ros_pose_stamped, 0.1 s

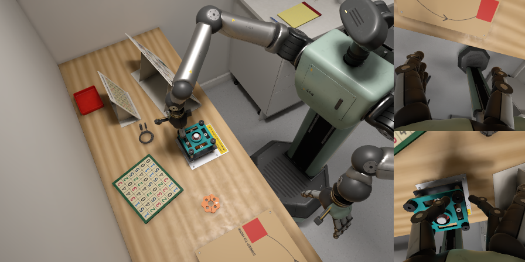R 577 -335 125, -2 -5 -100, -29 -96 5, 36, tips 0 -28 145, 23 103 129, 0 26 147, -23 103 129. L 439 282 276, 0 0 -100, 0 -100 0, 126, tips 0 76 145, 23 -74 147, 0 -74 147, -23 -74 147. Base. Camera 887 263 1222, -29 -43 -86, -80 60 -4
right_pose: {position: {x: 0.5774, y: -0.3353, z: 0.1249}, orientation: {x: 0.989, y: -0.145, z: -0.005, w: 0.027}}
right_gripper: {position: 0.0357}
right_thumb: {thumb_x: 0.0000, thumb_y: -0.0276, thumb_z: 0.1450}
right_index: {index_x: 0.0230, index_y: 0.1025, index_z: 0.1292}
right_middle: {middle_x: 0.0000, middle_y: 0.0258, middle_z: 0.1469}
right_ring: {ring_x: -0.0230, ring_y: 0.1030, ring_z: 0.1286}
left_pose: {position: {x: 0.4394, y: 0.2820, z: 0.2764}, orientation: {x: 1.000, y: 0.000, z: 0.000, w: 0.002}}
left_gripper: {position: 0.1261}
left_thumb: {thumb_x: 0.0000, thumb_y: 0.0757, thumb_z: 0.1449}
left_index: {index_x: 0.0230, index_y: -0.0741, index_z: 0.1465}
left_middle: {middle_x: 0.0000, middle_y: -0.0741, middle_z: 0.1465}
left_ring: {ring_x: -0.0230, ring_y: -0.0741, ring_z: 0.1465}
base: {forward: 0.0000, left: 0.0000, turn_left: 0.000}

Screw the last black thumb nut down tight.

right_pose: {position: {x: 0.5789, y: -0.3354, z: 0.1220}, orientation: {x: 0.993, y: 0.116, z: 0.001, w: 0.027}}
right_gripper: {position: 0.0358}
right_thumb: {thumb_x: 0.0000, thumb_y: -0.0274, thumb_z: 0.1450}
right_index: {index_x: 0.0230, index_y: 0.1024, index_z: 0.1292}
right_middle: {middle_x: 0.0000, middle_y: 0.0265, middle_z: 0.1470}
right_ring: {ring_x: -0.0230, ring_y: 0.1036, ring_z: 0.1280}
left_pose: {position: {x: 0.4396, y: 0.2819, z: 0.2765}, orientation: {x: 1.000, y: 0.000, z: 0.000, w: 0.002}}
base: {forward: 0.0000, left: 0.0001, turn_left: 0.000}
